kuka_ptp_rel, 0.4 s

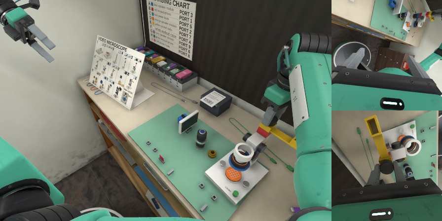R joints 124 64 -111 78 -78 101 133, 601 -536 269, 2 1 -100, -87 50 -1, 33. L joints 104 57 -57 122 -55 80 -110, 405 145 406, 13 -64 -76, -17 -77 62, 110. Torso joints 586. Camera 132 -470 651, 62 40 -68, 52 -85 -3

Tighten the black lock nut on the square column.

R: PTP_REL {A1 -0.06, A2 -0.10, A3 0.01, A4 -0.13, A5 -0.04, A6 0.13, A7 11.49}
R: GRIP(23.4)
